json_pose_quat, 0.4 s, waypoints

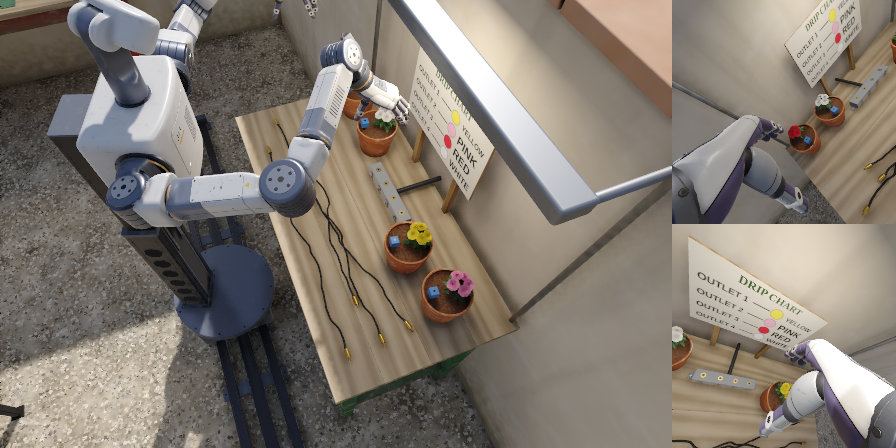R 625 44 461, 0 0 -100, 100 0 0, 96, tips 15 -12 123, 21 106 124, 4 106 125, -13 107 122, -28 104 102. L 397 483 461, 0 0 -100, -100 0 0, 96, tips 15 12 123, 21 -106 124, 4 -106 125, -13 -107 122, -28 -104 102. Base. Camera 477 -756 1285, 2 50 -86, 100 -4 0
{"right": {"position": [0.625, 0.044, 0.461], "rotation": [0.001, -0.707, -0.707, 0.001], "gripper": 0.096, "thumb": [0.015, -0.012, 0.123], "index": [0.021, 0.106, 0.124], "middle": [0.004, 0.106, 0.125], "ring": [-0.013, 0.107, 0.122], "little": [-0.028, 0.104, 0.102]}, "left": {"position": [0.397, 0.483, 0.461], "rotation": [0.000, -0.707, 0.707, -0.001], "gripper": 0.096, "thumb": [0.015, 0.012, 0.123], "index": [0.021, -0.106, 0.124], "middle": [0.004, -0.106, 0.125], "ring": [-0.013, -0.107, 0.122], "little": [-0.028, -0.104, 0.102]}, "base": [0.000, 0.000, 0.000]}

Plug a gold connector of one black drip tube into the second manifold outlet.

{"right": {"position": [0.623, 0.045, 0.462], "rotation": [0.000, -0.707, -0.707, 0.000]}, "left": {"position": [0.396, 0.484, 0.461], "rotation": [0.000, -0.707, 0.707, 0.000]}, "base": [0.022, -0.066, 0.193]}
